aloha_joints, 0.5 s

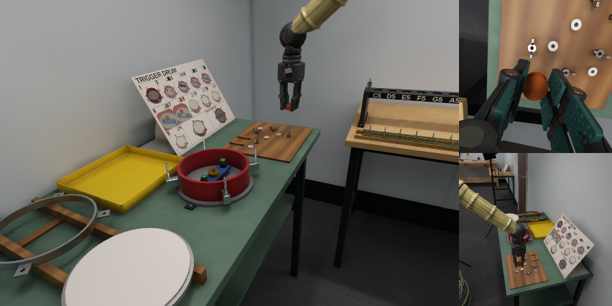R joints 148 21 -11 95 -15 -49 -91, 737 -500 118, 1 0 -100, 98 -17 1, 26. Torso joints 527. Base. Camera 491 482 417, 41 -80 -44, -90 -43 -6
[2.579, 0.373, -0.191, 1.663, -0.265, -0.853, -1.589, 0.23, 0.527, 0.000, 0.000, 0.000]

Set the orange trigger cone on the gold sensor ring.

[2.539, 0.236, -0.076, 1.682, -0.195, -0.838, -1.465, 0.00, 0.528, 0.000, 0.000, -0.001]
